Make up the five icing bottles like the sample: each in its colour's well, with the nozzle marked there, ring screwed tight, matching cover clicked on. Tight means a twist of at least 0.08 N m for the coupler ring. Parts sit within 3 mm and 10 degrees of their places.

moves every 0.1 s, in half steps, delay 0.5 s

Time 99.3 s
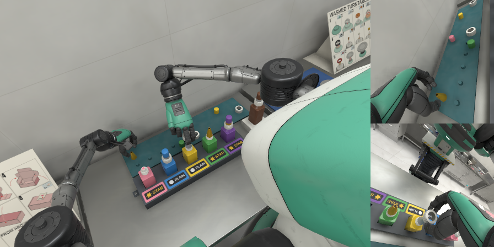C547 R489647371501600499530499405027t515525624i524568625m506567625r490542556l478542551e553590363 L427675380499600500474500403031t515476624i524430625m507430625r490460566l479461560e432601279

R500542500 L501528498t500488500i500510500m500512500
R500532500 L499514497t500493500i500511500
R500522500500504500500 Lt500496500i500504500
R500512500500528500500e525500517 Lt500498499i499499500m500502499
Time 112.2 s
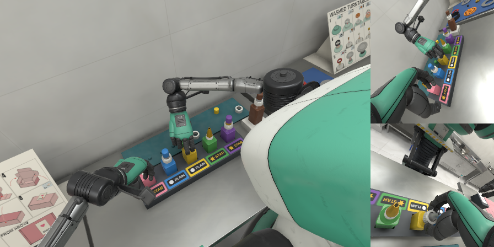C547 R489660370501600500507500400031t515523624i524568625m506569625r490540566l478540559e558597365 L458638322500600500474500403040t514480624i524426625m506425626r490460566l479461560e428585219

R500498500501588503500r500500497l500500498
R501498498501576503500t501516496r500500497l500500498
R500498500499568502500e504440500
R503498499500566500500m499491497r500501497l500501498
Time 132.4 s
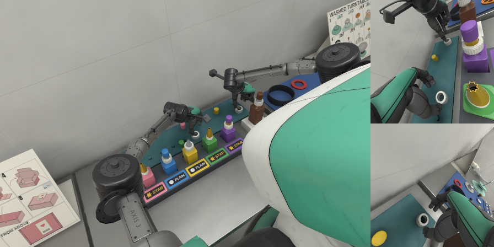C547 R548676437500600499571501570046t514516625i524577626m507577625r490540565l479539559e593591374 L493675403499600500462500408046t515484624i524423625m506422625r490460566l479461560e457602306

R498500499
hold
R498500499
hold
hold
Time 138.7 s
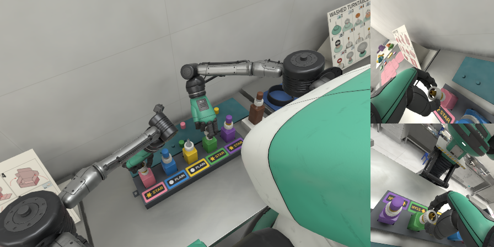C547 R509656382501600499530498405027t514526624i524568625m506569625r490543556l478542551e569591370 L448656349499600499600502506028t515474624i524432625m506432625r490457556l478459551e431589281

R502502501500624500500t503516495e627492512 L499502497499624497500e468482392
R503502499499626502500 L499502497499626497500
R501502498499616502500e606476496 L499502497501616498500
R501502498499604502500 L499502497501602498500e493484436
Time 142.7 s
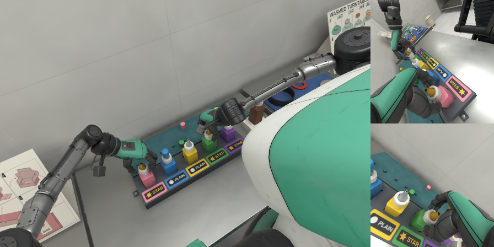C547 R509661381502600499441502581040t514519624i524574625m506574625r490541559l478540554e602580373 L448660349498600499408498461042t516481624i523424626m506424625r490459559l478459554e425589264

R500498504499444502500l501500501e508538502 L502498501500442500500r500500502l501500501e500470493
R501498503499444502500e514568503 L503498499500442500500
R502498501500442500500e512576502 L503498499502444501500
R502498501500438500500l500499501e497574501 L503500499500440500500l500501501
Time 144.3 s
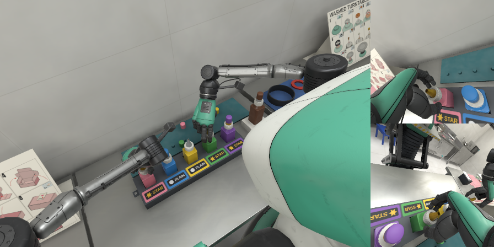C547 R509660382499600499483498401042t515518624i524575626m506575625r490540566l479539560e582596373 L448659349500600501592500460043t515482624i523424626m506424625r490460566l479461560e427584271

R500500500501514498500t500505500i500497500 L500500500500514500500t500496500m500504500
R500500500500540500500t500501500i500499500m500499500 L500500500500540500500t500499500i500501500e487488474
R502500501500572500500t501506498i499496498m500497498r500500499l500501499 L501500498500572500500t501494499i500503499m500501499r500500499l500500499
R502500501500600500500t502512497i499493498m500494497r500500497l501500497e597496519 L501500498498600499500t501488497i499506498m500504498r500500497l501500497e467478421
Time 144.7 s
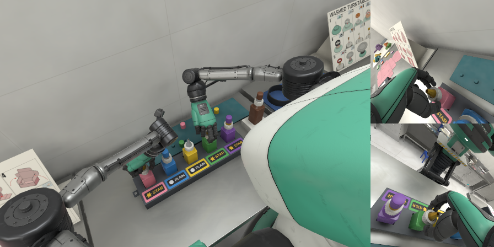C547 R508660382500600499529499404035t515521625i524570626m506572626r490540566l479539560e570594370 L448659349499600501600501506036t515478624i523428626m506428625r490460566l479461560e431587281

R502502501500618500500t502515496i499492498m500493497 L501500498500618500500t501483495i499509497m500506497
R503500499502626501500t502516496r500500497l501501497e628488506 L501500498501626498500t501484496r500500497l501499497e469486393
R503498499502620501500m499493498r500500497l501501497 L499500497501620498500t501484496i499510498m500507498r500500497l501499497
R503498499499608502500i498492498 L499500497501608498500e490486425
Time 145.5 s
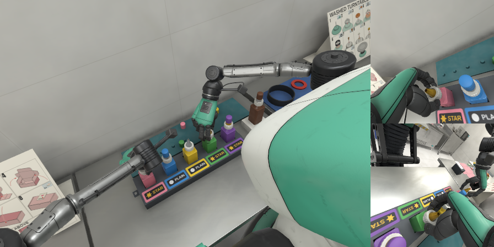C547 R509660382502600500444501417028t515525624i524567625m507568625r490540563l479539557e593594374 L448660349500600499567500426027t515475624i524432625m506433624r490460563l479461557e424583261

R501500498502560501500l500501498 L497500501501560498500e499510502
R501500498500558500500r499501498 L499500502501560498500e498532503
R501500498498560499500 L500500500501560498500r500499499l500499499
R500498500500560500500 L500498500500560500500
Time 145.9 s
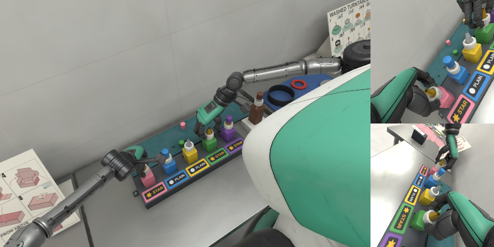C547 R509660381502600499404501472028t515525624i524567625m506568625r490540559l479540554e608586372 L448660348499600499504499400027t515475624i524432625m506433625r490460560l479460554e423579251

R500498500500560500500r500502499l500501500 L500498500500560500500
R500500500500572500500e485518505 L500500500500570500500r499499499
R500500500501594498500 L499500502500592500500
R498500499501612498500e429514512 L499500502500612500500
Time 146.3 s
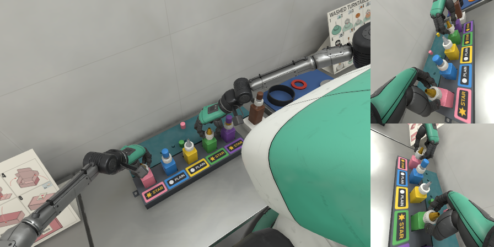C547 R509660381501600499401501515028t515525624i524567625m505568625r490541557l479541551e608575372 L448660348499600500462499407027t515475624i524432626m506433625r490459558l479459552e423581251

R497500501501622498500 L499500502500624500500
R497500501501626498500e389520505 L499500502500626500500
R498500499501628498500 L499500502500626500500
R499498497501620498500 L500500500499618502500e554500600
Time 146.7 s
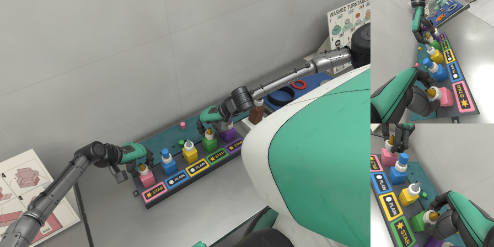C547 R509661381501600499417501556028t515525624i523567625m505568625r490543556l478542551e607577372 L448660348499600500426499433027t515475624i524432626m506433625r490458557l478459551e423586256

R500498496501598498500 L500500500498598503500
R499498497499570497500e444518489 L499498502498570503500
R499498497499536497500 L499498502499536502500
L498498499501512503500
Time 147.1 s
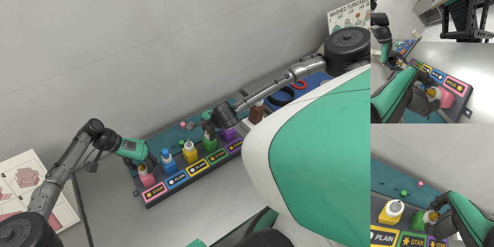C547 R509661382500600499485501599028t515525624i523567625m505568625r490543556l478542551e591581374 L448660349500600501400500509027t515475624i524432626m506433625r490458556l478459551e429591275

hold
R501498498t501515497
hold
hold
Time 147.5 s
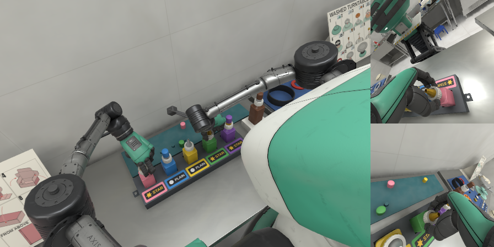C547 R509661382500600500552500585028t515525624i523567625m505568625r490543556l478542551e575587372 L448660349500600500429500570027t515475624i524432626m506433625r490458556l478459551e438591290

hold
R503498499
hold
hold
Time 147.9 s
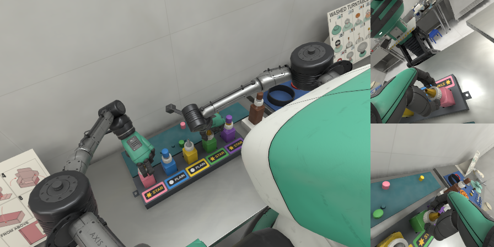C547 R509661381501600500556500583028t515525624i523567625m505568625r490543556l478542551e574587372 L448660349500600500433499574027t515475624i524432626m506433625r490458556l478459551e438591291

Rt501514496
Rt501512497i499494498m501494498 Lt500487497i499509498m500505499r500499499
Rt500505499i500497499m500498499 Lt500494499i499504499m500502499
R498498499500496500500t500499500i500501500m500501500 L500500500500496500500t500501500i500499500m500499500r500501500
R498498499500476500500t500499500i500501500 L500500500500476500500t500501500r500501500
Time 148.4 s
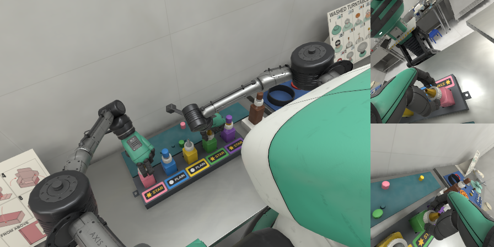C547 R509660381501600500556500583028t514525624i523567625m506568625r490543556l478542551e574587372 L448660349499600500433499574027t515475624i524432626m506433625r490458556l478459551e438591291

R500498500500450500500t500499500i500502500m500502500 L500500500500450500500t500502500i500498500m500498500
R503498499500418500500t500498500i500502500m500502500e560474511 L499500497500418500500t500502500i500498500m500498500e464498447
R503498499499394502500t500496500i500505500m500504500r500500501 L499500497500394500500t500504500i500495500m500496500r500500501
R501498498499378502500t500495500i500505500m500505500r500499502l500500503e603470506 L499498497500378500500t500504500i500495500m500494500r500501504l501502503
R501500498499374502500t501497500i500504500r500498506l500499504 L501498498500374500500l500502505e452490387
R503500499500376500500i500502500r500499503l501498506 L501498498502374501500m500498500r500501507l500502504
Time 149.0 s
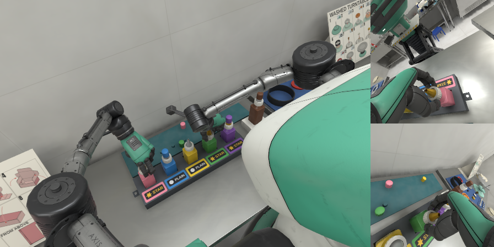C547 R509660381501600500547500588031t514523624i524569625m506570625r490543556l478542551e575586372 L448660349499600500425499566031t515477624i524430626m506431625r490458556l478459551e438591290

R503498499499380502500r500498506l500499503e586480487 L501498498503378499500e473476395
R503498499499398502500e548470488 L504498498504398498500r500500504l501500502
R502496501500422504500r500499504l500500502 L503496499504424498500r500500502e492472449
R501498503499440502500r500500502 L501500498500440500500r500500502
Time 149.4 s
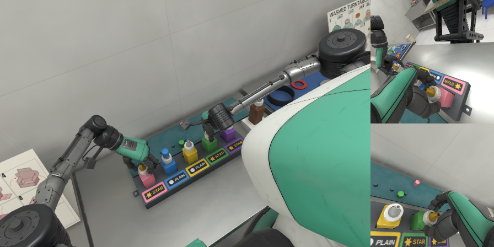C547 R509661381501600499474501596040t514519624i524574625m506574625r490543557l478542552e591581374 L448660349499600499400498497040t515480624i524425626m506426625r490459559l479460553e429591276

R501500503497446501500r500500502 L500500500500444500500l500500502
R498500503499446502500e497496501 L503500499500446500500
R500498504501446503500l501499501e512532502 L501500498500446500500l500500502
R501500503500444500500e516562504 L503500499500444500500e500496488
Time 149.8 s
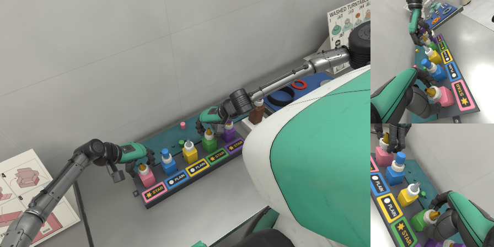C547 R509660381502600500414502550042t515518624i524575625m506575625r490540564l478540557e606576372 L448660349499600500431499428042t515481624i524425626m506425625r490460565l479461557e423586256

R502498501500442500500e517572503 L502498501500442500500
R502498501499442502500 L502496501502442501500
R503502499499432502500 L501502498499432502500
R497498501500418500500 L499498502500418500500
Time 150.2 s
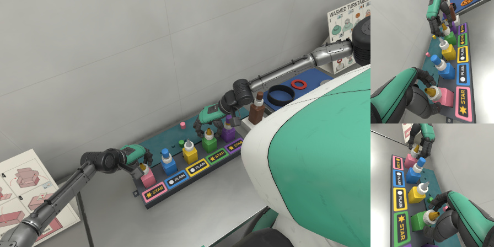C547 R509660381501600499401501514042t515518624i524575625m506575625r490540566l478540558e607572371 L448660348500600499464499407042t515481624i524425626m506425625r490460566l479461559e423582251

R497500501500406500500m501500500e432530510 L499500502502408501500
R497500501500394500500 L499500502501394503500
R499500502500382500500 L501500503499382502500e518508598
R498502499500376500500 L501500503499374502500
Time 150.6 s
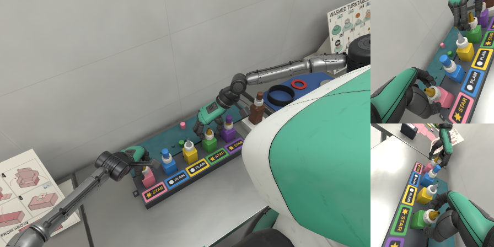C547 R509660382501600499404501474042t515518624i524575625m506575625r490540566l479539559e609584372 L448660348500600500503500400042t515481624i524425626m506425625r490460566l479461559e422582249

R497500501500378500500e374502486 L501498503499376502500e536514610
R498500499501396498500 L503500499497396501500
R500498500502420497500t500503500i500498500m500497500 L503500499497422501500t500498500i500504499m500502500
R502498501504456498500t500505500i500495500m500495500 L502500497497456501500t500495500i500506499m500505500
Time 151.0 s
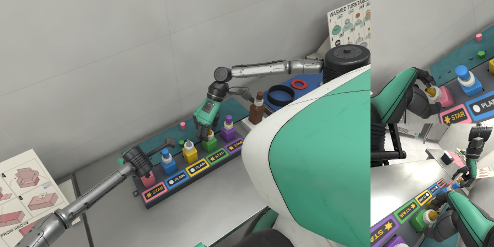C547 R509660382500600499442500418042t515518624i524575625m507575625r490540566l479539559e597591374 L448660348500600500566500425042t515481624i524424626m506425625r490460566l479461560e423585257

Rt500505500m500495500 Li500506500
Rt500504500i500495500m500495500 L503498499498500499500t500496500m500505500
R500500500501506498500t500504500i500495500m500495500 L502500501498506499500t500497500i500504500m500505500
R500500500501526498500t500504500 L500500500500526500500t500497500i499500500
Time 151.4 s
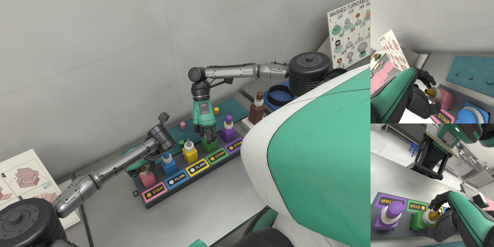C547 R508660382499600498517498401042t515518624i524575625m507575625r490540566l479539559e574593372 L448660349500600501600500493042t515481624i524425626m506425625r490460566l479461560e429587277

R502502501501554498500t500503499i500499499m500499499e544498511 L498500499500554500500t500498500i499502500m500501500e481482464
R502502501502586501500t501510498i499497499m499496498r500500498l500500498 L501500498500588500500t501491498i499504499m500502499r500500498l500500499
R502500501502612501500t502516496i499494498m499493497r500500497e609494519 L501500498500612500500t501485496i499508498m500506497r500500497l501500497
R503500502500624500500t502516496i499492498l501500497 L502502497500622500500t501483496i499508498m500507497
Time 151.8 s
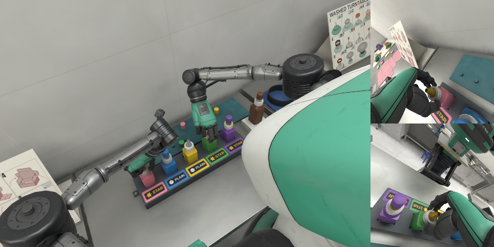C547 R509660382500600499529499404031t515523624i524570625m507570625r490540566l479539559e569593370 L449660349500600500600500505031t515477624i524431626m506430625r490460566l479461560e431589281

R503500499499624502500t502516496i499491498m500491497r500500497e623484503 L499500497501624498500t501483496i499509498m500508497r500500497l501499497e477484395
R503500499501614503500r500500497l501501498 L499500497501614498500t501484496r500500497l501500498
R503500499501604503500r500500497l500500498 L499500497501602498500l500500498e494480441
R500498500499592502500r500500497l500500498e556454491 L499500497501590498500r500500497l500500498
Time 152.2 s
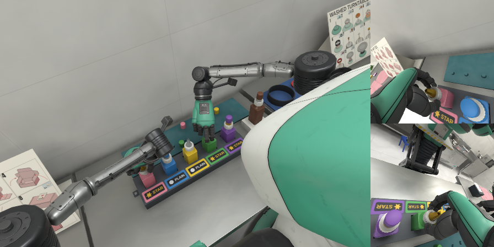C547 R509660382501600500485500401029t515525624i524569625m506569625r490540565l479539558e578593372 L448660349499600500592500461029t515476624i523432625m506431625r490460565l479461559e428586274

R500500500499576502500 L498500499501576498500
R500500500502564501500m500492498r500501497l500501498 L497500501501564498500m500508498r500499497l500499498
R501500498502560501500 L497500501501558498500
R501500498500558500500e490444497 L497500501501558498500
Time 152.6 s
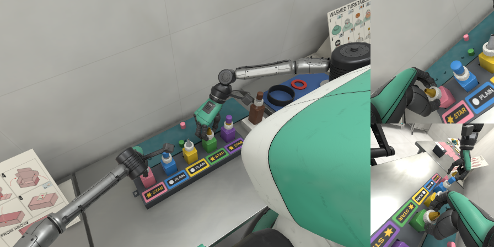C547 R509661382502600500417501444027t515526624i524568625m506568625r490540562l479540555e601590374 L449660348499600499534499406027t515474624i524432625m506432625r490460562l479460555e423583254

R501500498500558500500r499501498l500501498 L499500502501558498500r500499498l500499498e499530506
R501500498500558500500 L499500502500558500500e499546506
R499500497500560500500 L500500500500558500500e500550512
R500500500500560500500r500502499l500501500 L500498500500560500500t500484496r499499499
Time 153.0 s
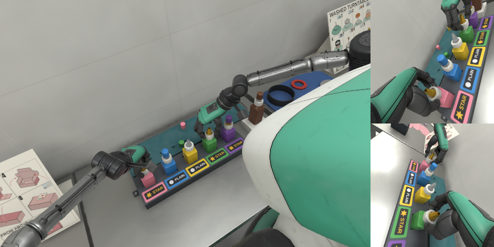C547 R509661382501600500400501494027t515526624i524568625m506568625r490540559l479540553e609581372 L448660348499600499482499402027t515474624i524432625m506432625r490460559l479460553e423580250

R500500500500576500500e475520507 L500500500500576500500
R500500500500600500500 L497500501500600500500
R497500501501618498500e421520513 L499500502500618500500
R497500501501624498500 L499500502500624500500
